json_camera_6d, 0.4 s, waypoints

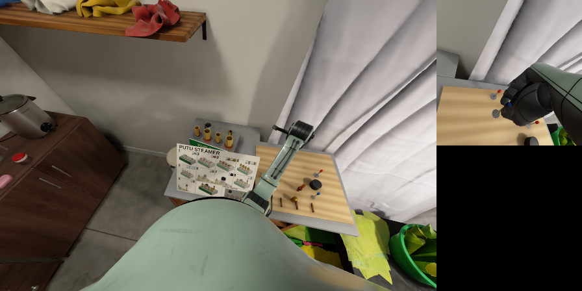R 384 -1 820, -1 60 80, 67 -59 45, 1, tips 19 45 148, 31 64 150, 8 66 149, -14 52 67. Base. Camera 1648, 2 -60 -80
{"arm": {"position": [0.384, -0.001, 0.820], "rotation": [-0.740, -0.546, 0.393, 0.673, -0.590, 0.447], "gripper": 0.001, "thumb": [0.019, 0.045, 0.148], "index": [0.031, 0.064, 0.150], "middle": [0.008, 0.066, 0.149], "ring": [-0.014, 0.052, 0.067]}, "base": [0.000, 0.000, 0.000]}

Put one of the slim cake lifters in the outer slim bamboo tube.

{"arm": {"position": [0.249, -0.056, 0.837], "rotation": [-0.828, -0.461, 0.320, 0.561, -0.656, 0.505], "gripper": 0.000, "thumb": [0.020, 0.053, 0.146], "index": [0.030, 0.059, 0.148], "middle": [0.008, 0.063, 0.148], "ring": [-0.014, 0.052, 0.067]}, "base": [0.000, 0.000, 0.000]}
